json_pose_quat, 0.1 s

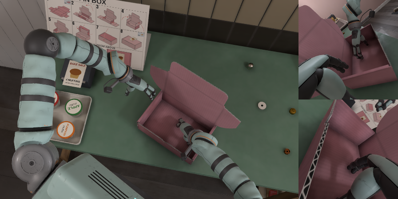R 457 -13 13, 1 1 -100, 51 86 1, 75, tips 12 -5 104, 17 83 105, 3 82 104. L 454 199 141, -10 -7 -99, -45 90 -2, 81, tips 13 9 104, 18 -87 105, 3 -87 105. Base. Camera 69 -109 1347, 30 21 -93, 57 -82 0
{"right": {"position": [0.457, -0.013, 0.013], "rotation": [0.004, 0.263, 0.965, 0.006], "gripper": 0.075, "thumb": [0.012, -0.005, 0.104], "index": [0.017, 0.083, 0.105], "middle": [0.003, 0.082, 0.104]}, "left": {"position": [0.454, 0.199, 0.141], "rotation": [0.059, 0.228, -0.972, 0.024], "gripper": 0.081, "thumb": [0.013, 0.009, 0.104], "index": [0.018, -0.087, 0.105], "middle": [0.003, -0.087, 0.105]}, "base": [0.000, 0.000, 0.000]}

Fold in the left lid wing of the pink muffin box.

{"right": {"position": [0.456, -0.016, 0.001], "rotation": [0.003, 0.263, 0.965, 0.007], "thumb": [0.013, -0.004, 0.105], "index": [0.018, 0.082, 0.106], "middle": [0.003, 0.084, 0.105]}, "left": {"position": [0.458, 0.212, 0.146], "rotation": [0.084, 0.294, -0.951, 0.044], "middle": [0.003, -0.088, 0.105]}}
